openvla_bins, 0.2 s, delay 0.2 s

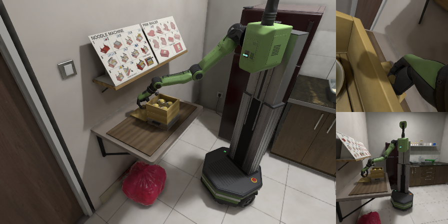R -178 -39 1378, 0 76 65, -100 3 -3, 19, tips 15 29 124, 24 62 125, 7 63 125, -10 41 58. Base. Camera 828, -1 -82 -57

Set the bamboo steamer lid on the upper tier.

128 128 128 128 128 128 11 128 128 128 128 128 128 128 128 128 128 128 128 128 128 128
